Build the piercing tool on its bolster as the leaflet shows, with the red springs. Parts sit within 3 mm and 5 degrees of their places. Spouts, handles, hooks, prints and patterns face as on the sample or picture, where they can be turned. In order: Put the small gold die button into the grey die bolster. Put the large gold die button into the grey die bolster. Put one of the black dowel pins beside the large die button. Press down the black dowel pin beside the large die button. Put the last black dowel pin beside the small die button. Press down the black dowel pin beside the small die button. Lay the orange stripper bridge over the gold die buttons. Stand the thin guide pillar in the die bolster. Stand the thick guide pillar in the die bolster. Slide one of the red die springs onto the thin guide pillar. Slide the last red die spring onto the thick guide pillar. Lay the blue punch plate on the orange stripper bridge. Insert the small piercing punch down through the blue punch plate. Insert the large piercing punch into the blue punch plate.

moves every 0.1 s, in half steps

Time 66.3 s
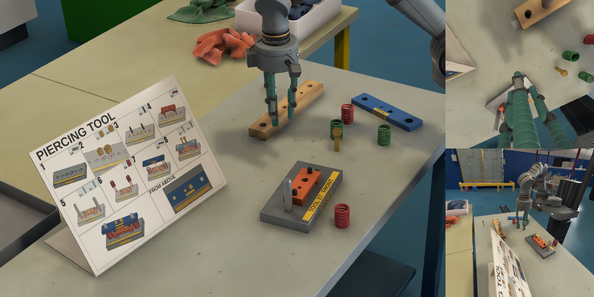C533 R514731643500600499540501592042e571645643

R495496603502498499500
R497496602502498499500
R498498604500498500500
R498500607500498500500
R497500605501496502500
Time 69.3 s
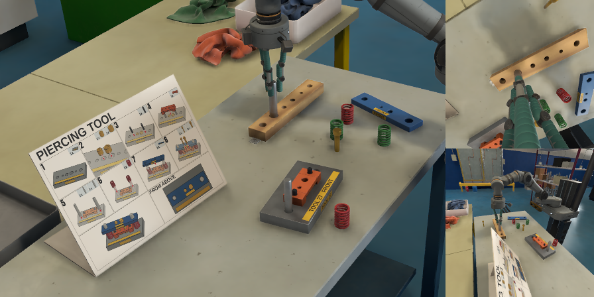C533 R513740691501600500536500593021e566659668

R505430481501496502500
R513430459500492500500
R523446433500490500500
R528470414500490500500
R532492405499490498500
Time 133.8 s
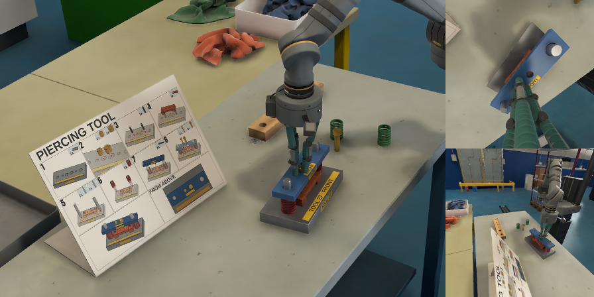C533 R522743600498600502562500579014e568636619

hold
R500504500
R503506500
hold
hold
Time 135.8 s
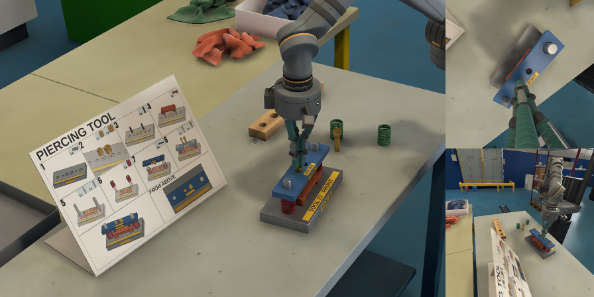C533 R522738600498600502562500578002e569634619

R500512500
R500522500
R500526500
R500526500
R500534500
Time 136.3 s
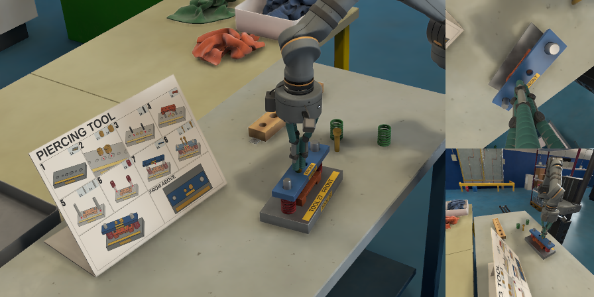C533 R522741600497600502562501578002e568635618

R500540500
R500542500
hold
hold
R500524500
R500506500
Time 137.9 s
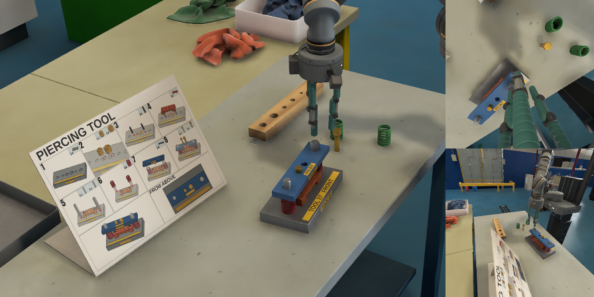C533 R539733631498600500552501586042e586624640

R545516589500490497500
R544524585500490497500
R540540573500492497500
R533550558500494500500e503520536
R519546533
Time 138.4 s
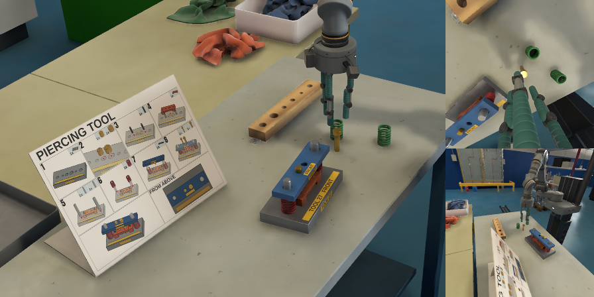C533 R550742652500600500545500590042e591625652

R508534514
R500520503
hold
hold
hold
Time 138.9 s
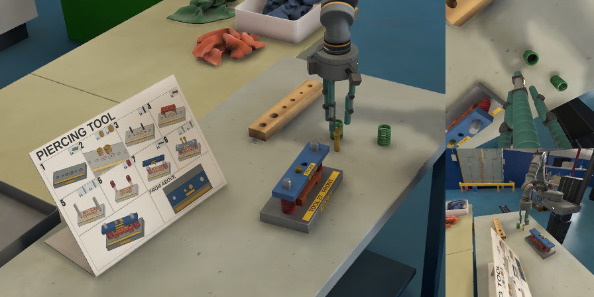C533 R551747654499600500544500590042e589628653

hold
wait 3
R498500501
hold
hold
hold
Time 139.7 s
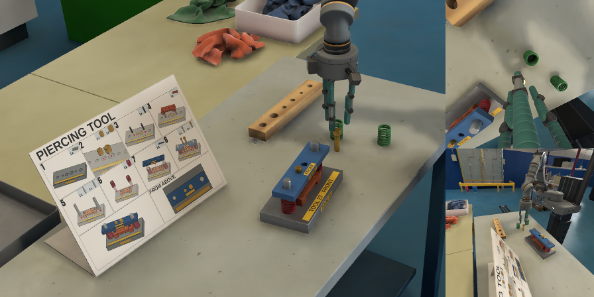C533 R550747654499600500544500590042e589628653

R502514499
R503526498500498497500
R503532498
R500528500500500500468
R503518500
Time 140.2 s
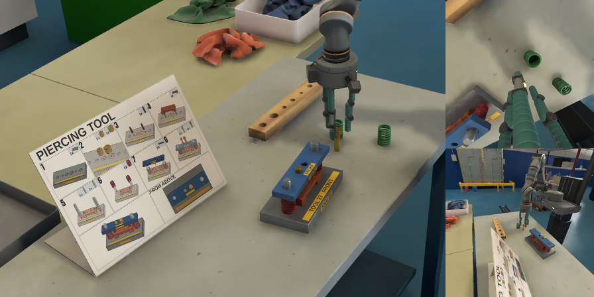C533 R551753654501600500544500590042e585631653

hold
R500502500
hold
hold
hold
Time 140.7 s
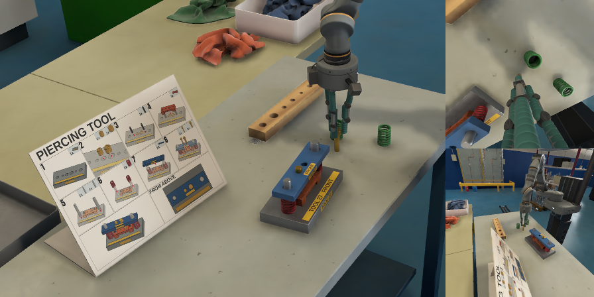C533 R551753654500600500544500590022e584631653

hold
hold
R500484500
R499464498500498500500
R498438494500490500500
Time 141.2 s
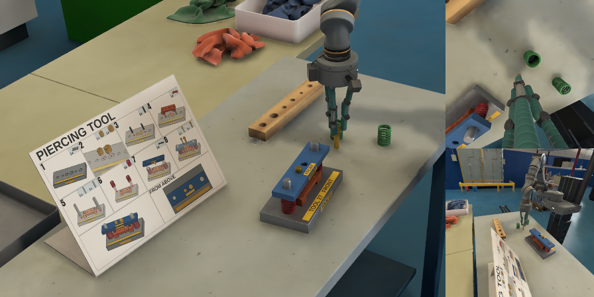C533 R551750654500600500544500590020e587629653

R493420488500480500500
R486412476500470500500
R479414463500464500500
R472426448499462498500
R467440437499464498500
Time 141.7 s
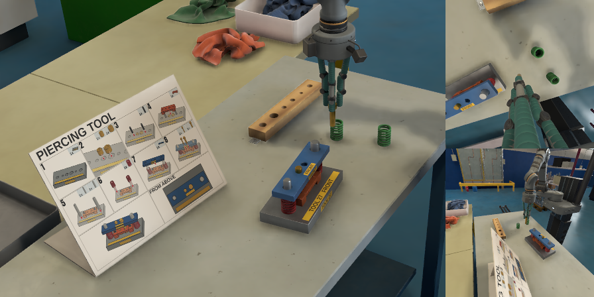C533 R547728646500600499518501598020e595621649

R460454427500464500500
R456464420500462500500
R457472417498462501500
R457478417498462501500
R454486417498462501500
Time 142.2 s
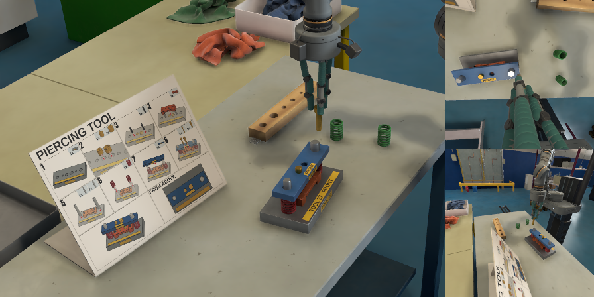C533 R536719625500600499483501599020e588621638

R454496417497464500500
R460516424498470501500
R467532439498478501500
R481538464498488501500
R492534486
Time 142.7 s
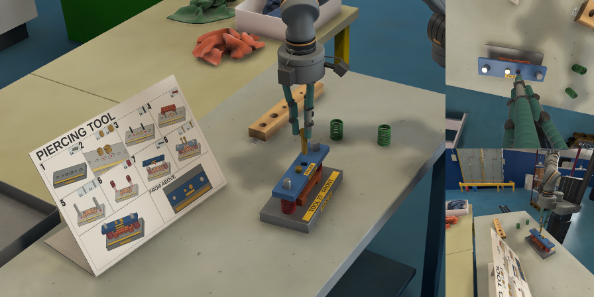C533 R526724607501600498460502591020e576627627

R499520498
hold
hold
hold
R501508502
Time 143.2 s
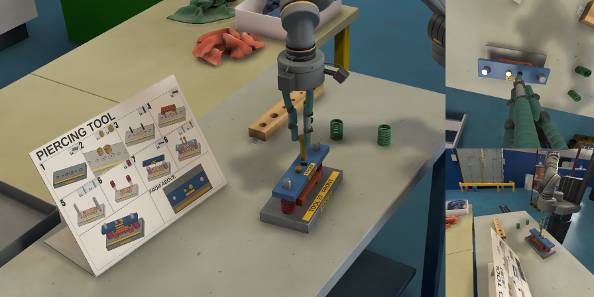C533 R526726607501600498460502591020e576628627

R503514500
R503518500
R500520500
R500522500
R500522500
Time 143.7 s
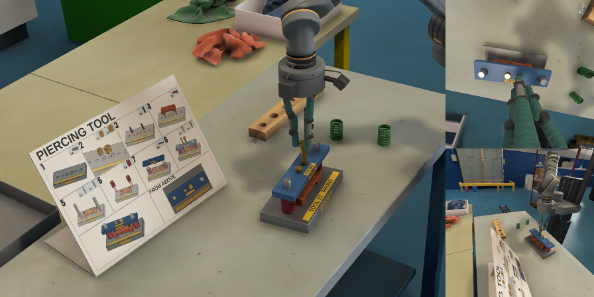C533 R526731607501600498460502592020e574629626

R500528497
R499534498
R499532498
hold
hold
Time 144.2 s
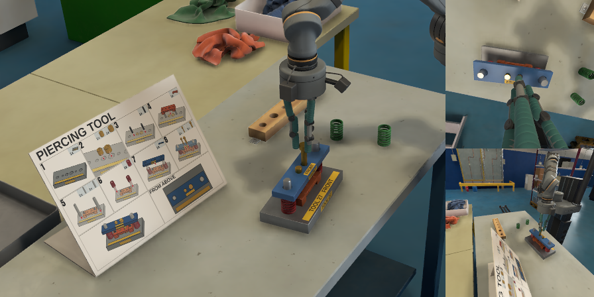C533 R526732607500600498460502592020e574630626

R498530501499514498500
R498532501496530498500
R498532501496538498500
R498532501499540498500
R498530501502540499500e494516499
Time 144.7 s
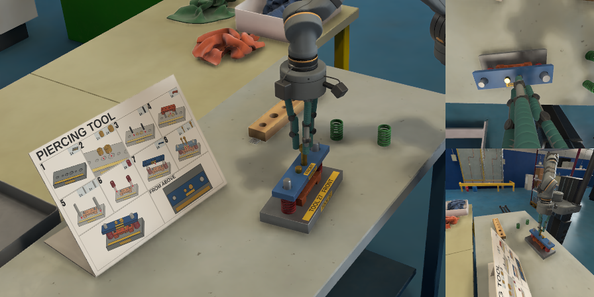C533 R526733608499600496487504599020e574630627

R497530500503538498500
R498530501500538497500
R498530501500538497500
R498528501500538497500
R500528500502540499500
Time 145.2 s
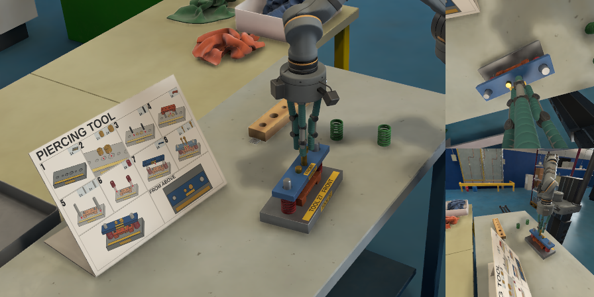C533 R526734608499600497522503598020e574631627

R500528500502540499500
R500528500502540499500
R498528501500538497500
R498528501500538497500
R498530501500540497500
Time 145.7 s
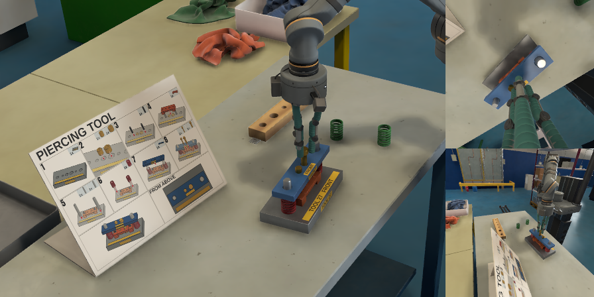C533 R526735608498600499554502584020e574631626

R500530500502540499500
R500528500502538499500
R500528500500538497500
R498528501500540497500
R498528501500540497500
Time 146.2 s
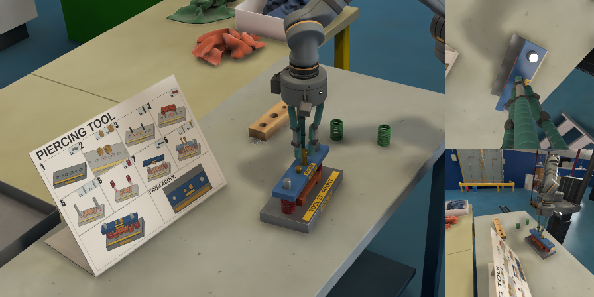C533 R526736608498600500580501560020e573632625

R500528500502538499500
R500528500502538499500
R500528500500540497500
R498528501500540497500
R498528501500540497500
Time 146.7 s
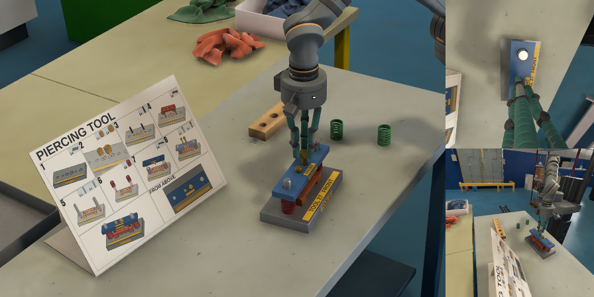C533 R526737608499600501596501529020e573632625

R500528500500536497500
R500528500500524497500
hold
hold
R500532500
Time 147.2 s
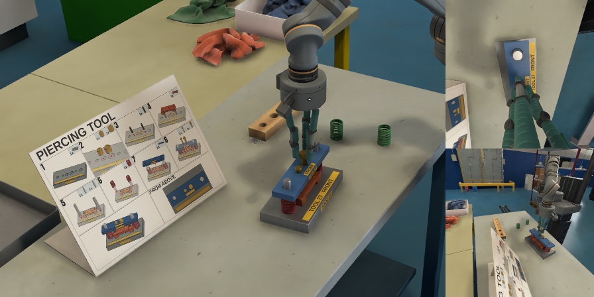C533 R526738608499600501599501516020e572632624

R500540500
R501548502
R501550502
R501550502
R501546502
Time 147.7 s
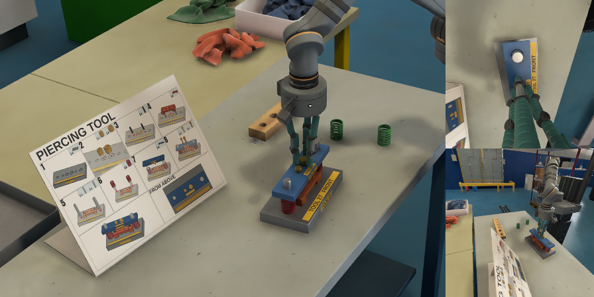C533 R526742608499600501599501515020e571634624

R501540502
hold
hold
R500524500
R500514500
R501506502
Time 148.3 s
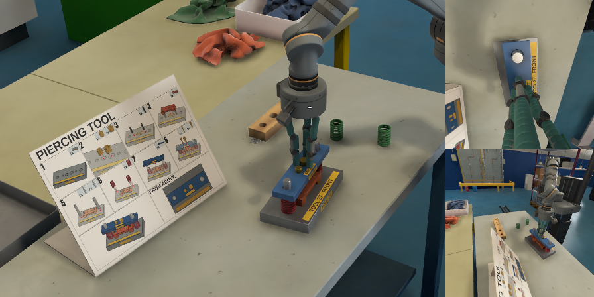C533 R526743608499600501599500515020e571634624

R501498502502500499515
hold
hold
hold
hold
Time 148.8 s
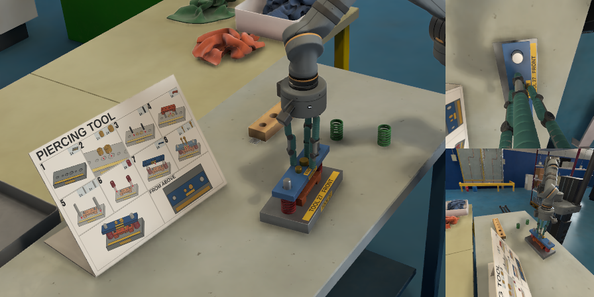C533 R526742608500600502599500515035e571634624

R499500498
hold
hold
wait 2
R500488500
R503472500500500500534
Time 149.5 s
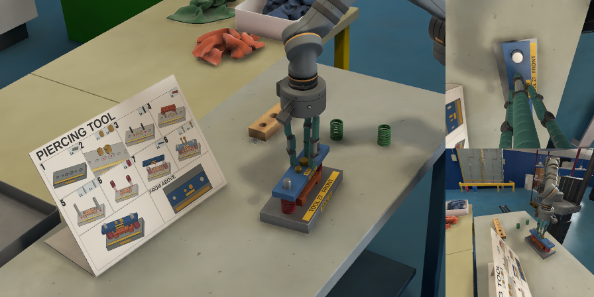C533 R526741608500600502599500515035e571634624

R511450501
R525436503
R538426503
R548426503
R548432503
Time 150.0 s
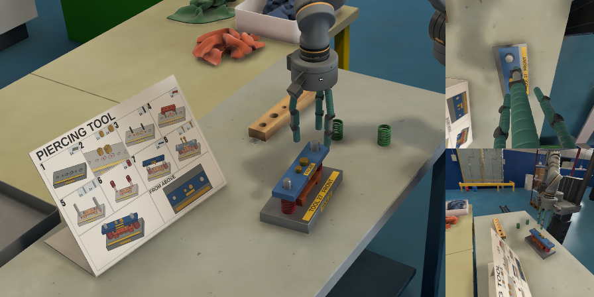C533 R534724608499600502599501515069e583624627

R544438504
R531454503
R520472502
R510488500
hold
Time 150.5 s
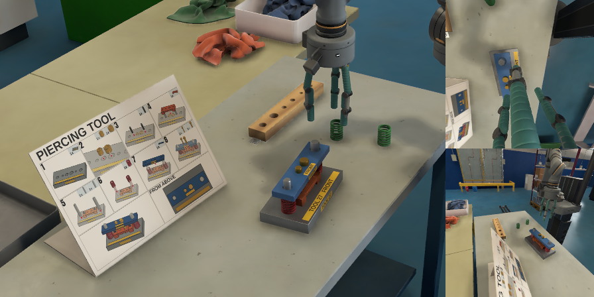C533 R541713609499600502599500515069e592619630

hold
hold
hold
hold
hold
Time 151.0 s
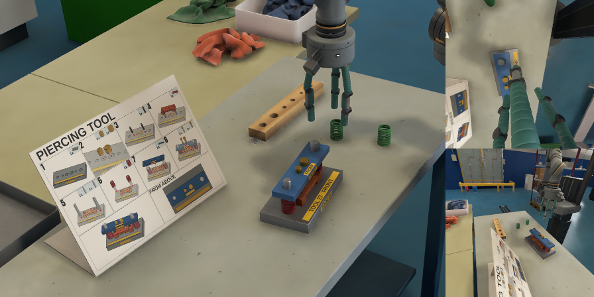C533 R541714609500600502599500515069e591619630

hold
hold
hold
